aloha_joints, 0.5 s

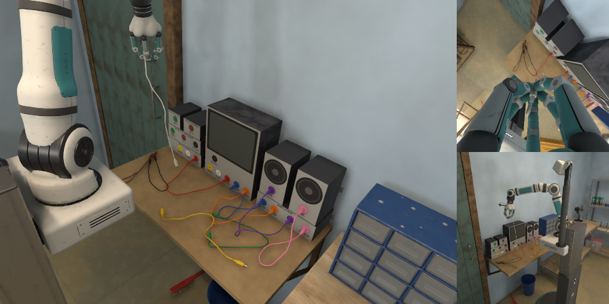R joints -34 9 93 0 68 132, 507 308 531, 14 10 -99, -13 -98 -12, 7, tips 0 -13 145, 16 -5 145, 7 9 146, -5 8 145, -9 -2 144. Torso joints 894. Base. Camera -96 -623 853, 63 55 -55, 69 -72 7
[-0.599, 0.156, 1.617, 0.002, 1.195, 2.309, 0.04, 0.000, -0.013, 0.145, 0.016, -0.005, 0.145, 0.007, 0.009, 0.146, -0.005, 0.008, 0.145, -0.009, -0.002, 0.144, 0.894, 0.000, 0.000, 0.000]

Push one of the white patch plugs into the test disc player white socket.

[-0.600, 0.156, 1.616, 0.002, 1.195, 2.309, 0.00, 0.000, 0.000, 0.138, 0.001, 0.000, 0.135, -0.006, -0.008, 0.133, 0.004, -0.006, 0.133, 0.006, 0.002, 0.134, 0.894, 0.000, 0.000, 0.000]
